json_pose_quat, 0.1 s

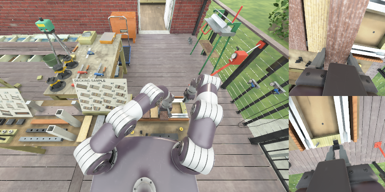R 528 -382 100, 0 0 -100, 100 0 0, 19. L 404 -163 99, 0 0 -100, 0 -100 0, 68. Base. Head 0 55. Camera 17 -3 899, 57 0 -82, 0 -100 0
{"right": {"position": [0.528, -0.382, 0.100], "rotation": [0.002, 0.707, 0.707, -0.002], "gripper": 0.019}, "left": {"position": [0.404, -0.163, 0.099], "rotation": [0.000, 1.000, 0.000, -0.002], "gripper": 0.068}, "base": [0.000, 0.000, 0.000], "head": [0.000, 0.958]}

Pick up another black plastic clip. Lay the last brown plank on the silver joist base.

{"right": {"position": [0.526, -0.381, 0.101], "gripper": 0.000}, "left": {"position": [0.403, -0.162, 0.101], "rotation": [0.001, 1.000, 0.000, 0.001], "gripper": 0.058}, "base": [0.008, -0.003, 0.000], "head": [-0.001, 0.958]}
